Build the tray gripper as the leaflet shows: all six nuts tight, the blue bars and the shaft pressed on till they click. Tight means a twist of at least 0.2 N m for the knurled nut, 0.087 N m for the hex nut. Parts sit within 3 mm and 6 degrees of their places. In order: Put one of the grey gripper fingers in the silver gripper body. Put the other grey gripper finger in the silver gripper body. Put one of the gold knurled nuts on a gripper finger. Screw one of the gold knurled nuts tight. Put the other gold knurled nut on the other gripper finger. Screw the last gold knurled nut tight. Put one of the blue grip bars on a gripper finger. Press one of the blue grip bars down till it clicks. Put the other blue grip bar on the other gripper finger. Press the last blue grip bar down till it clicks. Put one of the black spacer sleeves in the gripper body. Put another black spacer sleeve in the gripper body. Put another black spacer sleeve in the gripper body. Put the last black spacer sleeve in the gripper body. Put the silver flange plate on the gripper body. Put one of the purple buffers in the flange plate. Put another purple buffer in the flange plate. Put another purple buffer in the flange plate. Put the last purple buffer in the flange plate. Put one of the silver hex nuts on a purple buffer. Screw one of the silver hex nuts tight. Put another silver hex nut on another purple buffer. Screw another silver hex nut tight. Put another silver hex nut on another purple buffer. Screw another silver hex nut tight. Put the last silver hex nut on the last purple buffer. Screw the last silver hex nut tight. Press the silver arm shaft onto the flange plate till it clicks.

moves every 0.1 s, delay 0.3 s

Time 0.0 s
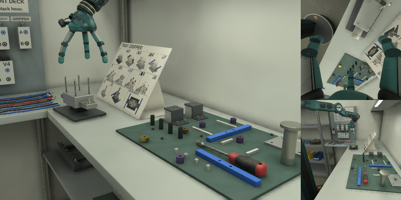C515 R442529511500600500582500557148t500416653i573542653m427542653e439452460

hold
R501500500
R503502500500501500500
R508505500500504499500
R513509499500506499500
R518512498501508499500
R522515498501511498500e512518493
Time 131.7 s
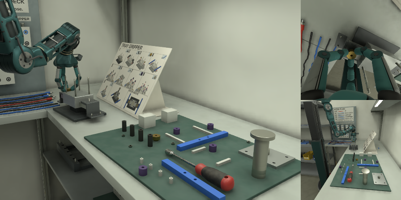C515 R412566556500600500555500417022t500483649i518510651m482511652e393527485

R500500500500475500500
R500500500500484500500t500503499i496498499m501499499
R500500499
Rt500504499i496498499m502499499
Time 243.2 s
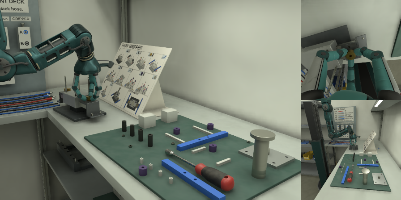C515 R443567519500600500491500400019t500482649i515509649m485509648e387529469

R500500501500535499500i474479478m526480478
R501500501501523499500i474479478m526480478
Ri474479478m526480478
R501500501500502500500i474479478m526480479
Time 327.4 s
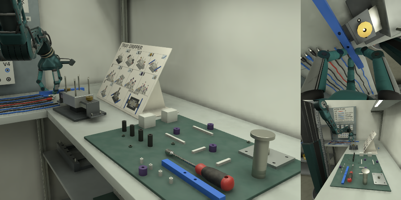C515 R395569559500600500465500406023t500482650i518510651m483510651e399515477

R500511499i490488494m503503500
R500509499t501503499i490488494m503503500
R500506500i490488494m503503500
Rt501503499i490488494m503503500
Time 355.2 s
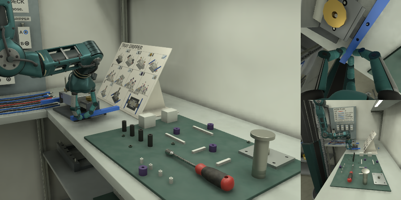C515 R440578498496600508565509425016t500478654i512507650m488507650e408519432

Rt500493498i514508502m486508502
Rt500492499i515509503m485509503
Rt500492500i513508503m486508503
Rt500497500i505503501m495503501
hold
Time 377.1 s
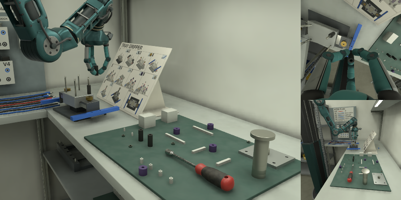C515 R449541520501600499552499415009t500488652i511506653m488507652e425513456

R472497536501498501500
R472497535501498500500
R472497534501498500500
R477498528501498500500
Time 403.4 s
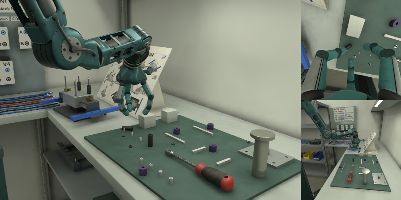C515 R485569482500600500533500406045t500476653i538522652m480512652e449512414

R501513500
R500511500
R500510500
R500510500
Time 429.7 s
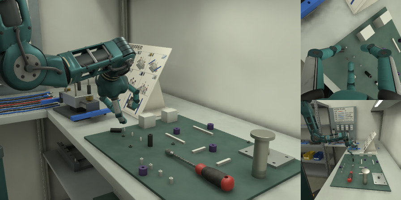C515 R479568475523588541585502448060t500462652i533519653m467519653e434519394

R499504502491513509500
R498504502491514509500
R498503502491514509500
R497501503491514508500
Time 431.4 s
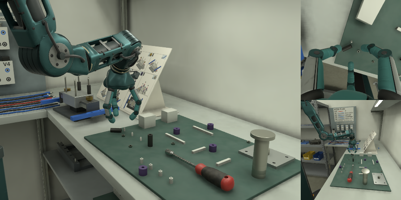C515 R475571477500600500544500410056t500466653i534520653m469518653e444515408

Rm507496499
Rm507496499
hold
hold
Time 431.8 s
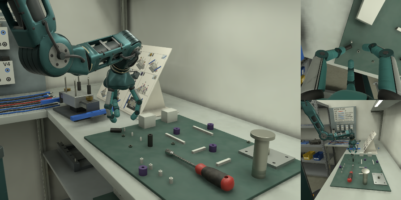C515 R476571477500600500544500410047t500476653i536521653m475514654e444515408

hold
R500507500500502500500
R500514501500504500500
R499518501500504500500
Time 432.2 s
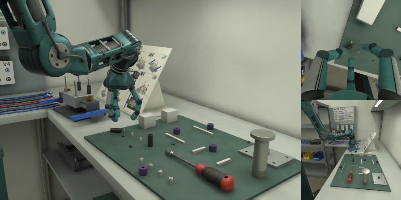C515 R476571477500600500544500410041t500478652i536521653m481511653e444515408

R499517501501504499500
R500515500
R500512500
R500510501
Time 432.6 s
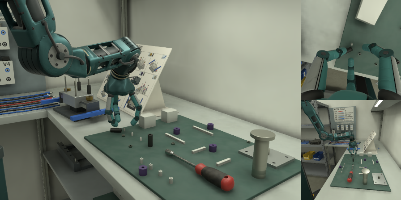C515 R475577477500600500540500408041t500478652i536521653m481511653e443515408

R500508500
R500505500
hold
Rm501500500
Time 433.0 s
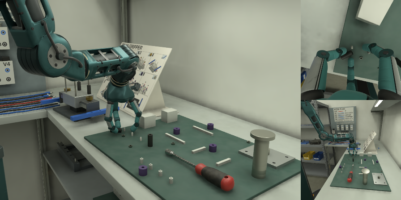C515 R475582477501600500539500408041t500478652i536521653m481511653e443515408

hold
Rt500506501m499501500
Rm504498501
Rt500507500
Rt500508499
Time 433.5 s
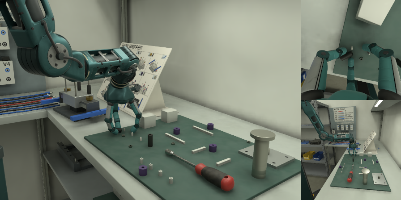C515 R475582477501600500539500408041t500478652i536521653m481511653e443515408

Rt500506499
Rt500503500
Rt500500499
hold
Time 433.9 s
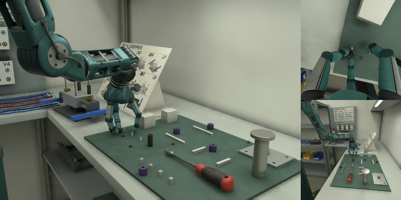C515 R475582477501600500539500408033t500487653i536521653m484509653e443515408

Rt500499498
Rt500499498
Rt500499498
Rt500499500
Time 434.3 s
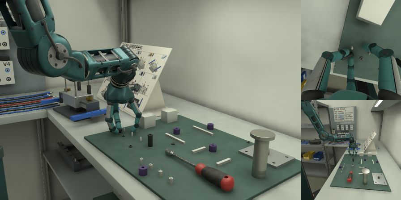C515 R475582477500600500539500408033t500486652i536521653m484509654e443515408

Rt500500501
Rt500505501
Rt500503502
hold
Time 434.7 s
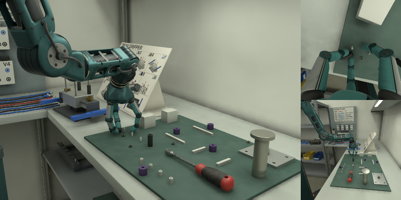C515 R475582477500600500539500408034t500484651i536521653m484509654e443515408

hold
Rt500500499
Rt500500498
Rt500500497
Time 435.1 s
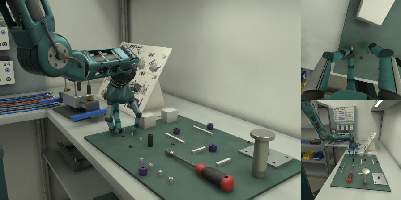C515 R475582477500600500539500408033t500486654i536521653m484509654e443515408

Rt500500497
R501501500
R501500500t500501500
Rt500502502
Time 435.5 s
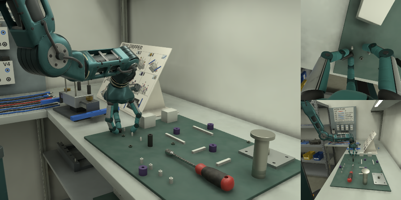C515 R475582477500600500539500408034t500486652i536521653m484509654e443515408

R500499500t500507500
R500498500m502499500
R500497500t500505500
R500496500t500501501m504498499
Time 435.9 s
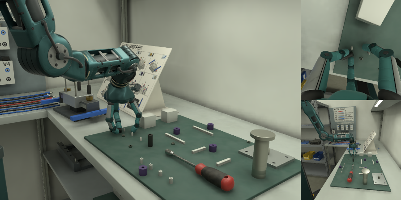C515 R475582477501600500539500408033t500486652i536521653m484509654e443515408

R500496500t500496502
R500495500t500491502m503498500
Rt500494500
hold
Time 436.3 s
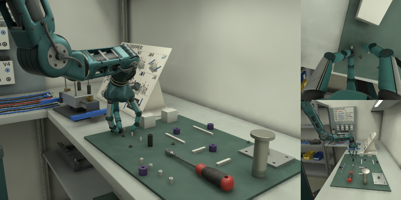C515 R475581477501600500539500408030t500490653i536521653m484509654e443515408

Rt500501499
Rt500502499
hold
Rt500502500
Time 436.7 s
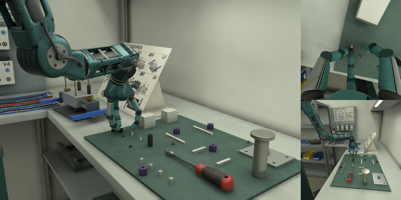C515 R475580477501600500539500408033t500483653i536521653m487508655e443515408

R500499501t500501500
R500494500
R500488500500501500500
R500481500500504500500
R500476500500507500500
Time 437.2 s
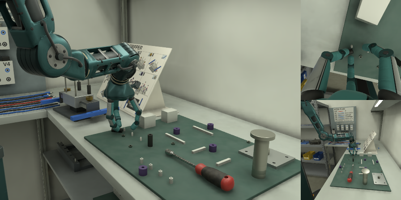C515 R475580477501600500539500408031t500486653i536521653m487508655e443515408

R500477500500509500500
R500483500500508501500
R500491500500505501500
hold
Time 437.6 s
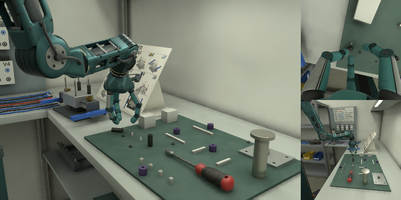C515 R476572477501600501534500406031t500486652i536521653m487508655e442515407

hold
R500500500
hold
Rt500498501i501501500m499501500
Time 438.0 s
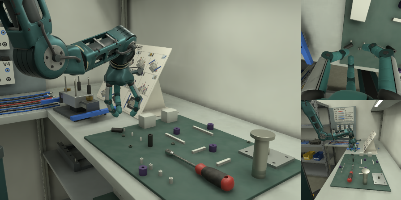C515 R476568477500600501526501404031t500486652i536521653m487508655e442516407

Rt500484505i509505502m487508504
Rt500459507i521512503m466520505
Rt500444502i531518501m449529500
Rt500447495i528516497m452528494
Rt500466493
Ri508505497
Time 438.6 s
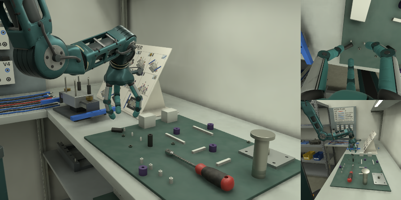C515 R475568477500600501527501404073t500460659i549529656m467519660e442516407

Rt500494498
hold
hold
hold
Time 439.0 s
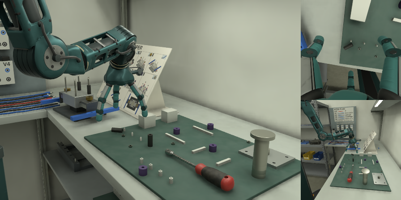C515 R475568477500600501527501404148t500416653i572542652m428541653e442516407

Rt500508500i495497500m504498500
Rt500513500i490494500m509495500
Rt500512500i489494500m510494500
Rt500509500i490494500m510494500
Rt500506500i489494500m510494500
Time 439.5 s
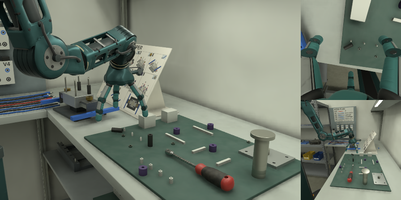C515 R476568477500600501527501404148t500417653i572542652m428542652e442516407

Rt500505500i489494500m510494500
Rt500505500i489494500m510494500
Rt500506500i489494500m510494500
Rt500507500i489494500m510494500
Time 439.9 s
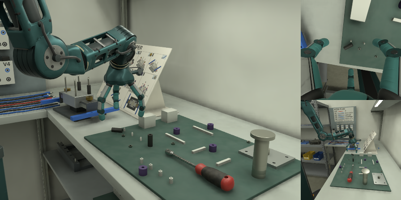C515 R476568477500600501527501404120t500431653i558534652m441534653e442516407

Rt500508500i489494500m510494500
Rt500509500i490494495m510494498
Rt500509500i490494490m510494493
Rt500509500i489494486m510494489
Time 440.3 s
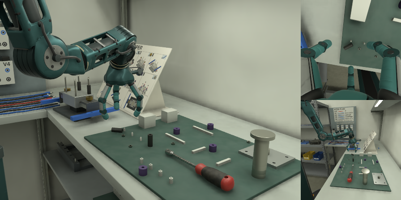C515 R475568477500600501527501404096t500438653i545526652m453527653e442516407

Rt500510499i490494488m511494486
Rt500512494i490494493m510494490
Rt500512489i491495497m510495494
Rt500511486i495497499m508495498
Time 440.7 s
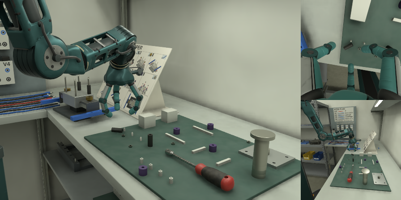C515 R476568477500600501527501404069t500449653i532518643m466520647e442516407

Rt500511489i496498500m505497499
Rt500510494m503498500
Rt500508498
Rt500506499
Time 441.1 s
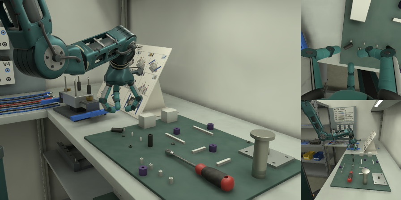C515 R476568477500600501527501404041t500464643i521512636m477513637e442516407

Rt500502501
Rt500503500
hold
hold
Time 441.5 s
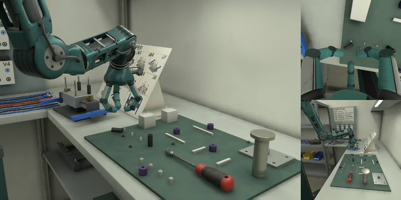C515 R476568477500600501527501404031t500474636i519511637m480511636e442516407

hold
R500504500
R500509500
R500511500
R500511500
R500511500
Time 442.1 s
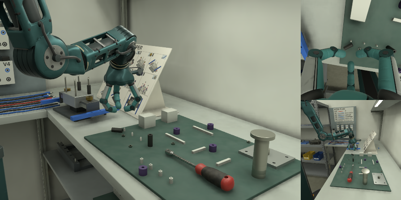C515 R476568477500600501527501404029t500477637i519511636m480511636e442516407

R500511500
R500511500
R500511500
R500510500
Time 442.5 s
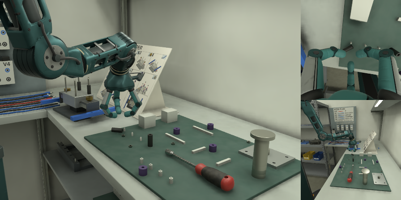C515 R476573477500600500527500404029t500477637i519511636m480511636e442516406

R500509500
R500506500499501500500
hold
hold
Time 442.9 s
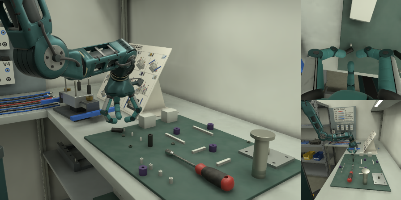C515 R476578477500600500527500404029t500477637i519511636m480511636e442516407

hold
R500506500
R500513500
R500516500
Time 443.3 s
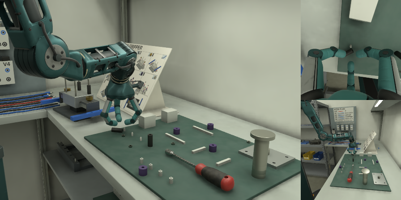C515 R476579477500600500526500403029t500477637i519511636m480511636e442515407

R501514500
R501512500
R500509500
R500505500
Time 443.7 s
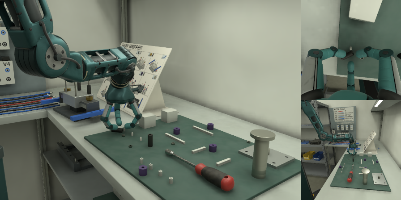C515 R476583477500600499526499403029t500477637i519511636m480511636e442515408

hold
hold
Rt500502500i498499500m502499500
Rt500504500i496498500m504498500
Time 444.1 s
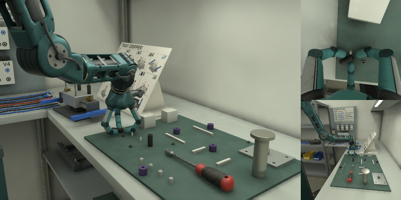C515 R476587477500600500526500403028t500478636i519511636m480511636e443515408

hold
Rt500504500i496498500m504498500
Rt500503500i496498500m504498500
Rt500503500i496498500m504498500
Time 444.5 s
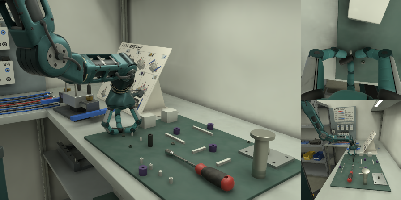C515 R476587477500600500526500403023t500480636i517510636m483510636e443515408

Rt500503500i496498500m504498500
Rt500498500i496498500m499500500
Ri496498500
R499501500t500498500i496498500
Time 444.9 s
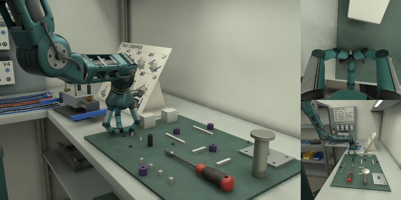C515 R476587477500600500526500403015t500484636i513507636m486508636e443515408

Rt500503500i499499499m503498499
R499500500t500505498i497498497m506496497
Rt500507496i494497494m509495494
Rm508495495
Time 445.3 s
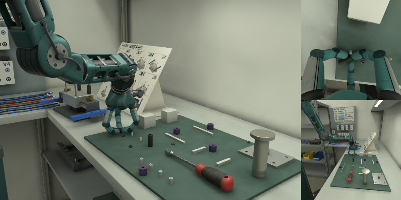C515 R476587477500600500526500403013t500482636i509505636m486508636e443515408

Rt500506497i494497496
hold
Rt500504499i498499499m505497498
hold
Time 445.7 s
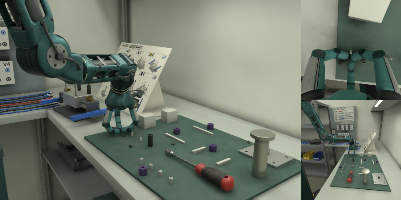C515 R476587477500600500526500403009t500484635i508504634m488507635e443515408

Rm506497497
Rt500504498
hold
R500498500
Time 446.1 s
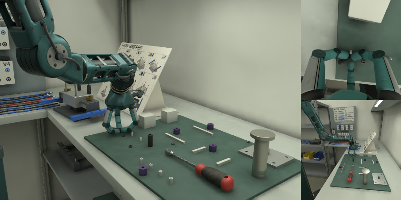C515 R476587477500600500526500403009t500485636i508504635m488507636e443515408

R500497500
R500495500
R500493500
R500492500
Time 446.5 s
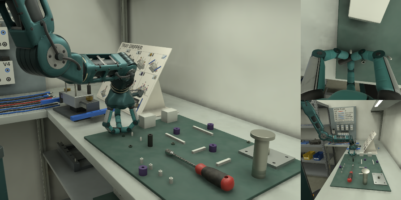C515 R476586477500600500526500403010t500484636i508505635m488507636e442515408

R500492500
hold
hold
hold
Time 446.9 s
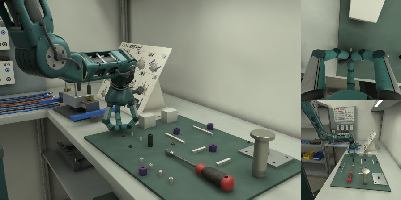C515 R476584477500600500526500403010t500484636i508505635m488507636e442515408

R501490501
R501479502501499500500
R500467501
R499461500t500505497i498499499m507497496
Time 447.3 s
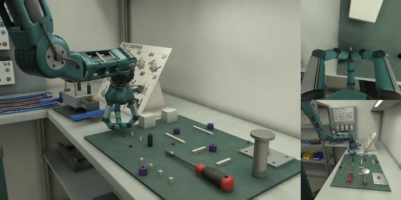C515 R476583477500600499526499403010t500484636i508505635m488507636e442515407

R501469503503496497500
R503484508506491493500t500506496i497498498m508497495
R504497511508488491500i496498498m509496494
R505502513510487491500m509496494
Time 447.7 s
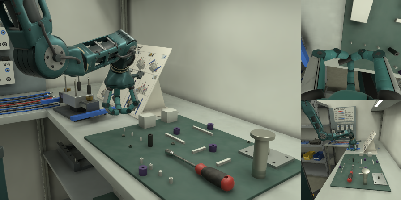C515 R476569478501600501527501404009t500485636i508505635m488507636e442516407

R505504513510487491500m509496494
R505503513511488490500t500506496i496498497m509496494
R505502514511488489500m509496494
R505501513511489489500m509496494
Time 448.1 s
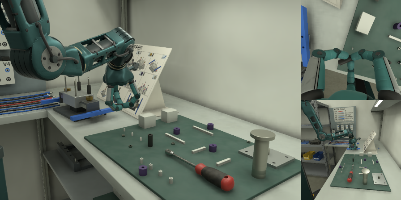C515 R478567483512598515544508410009t500485636i508504635m488507636e441516405

R505499513511490488500m509497494
R505499512511491487500m509497494
R505498512511491487500m509497494
R506497511511491487500m509497494
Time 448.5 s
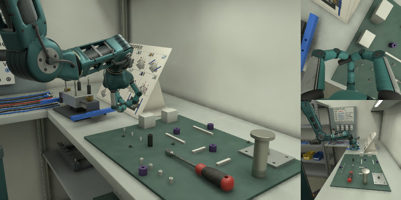C515 R480568489523592532559513420009t500485636i508504635m488507636e439517403

R506495510511492486500i496498498m509497494
R506495509510493485500m509497494
R506495508510494485500m509497495
R507494507510495485500m509497495
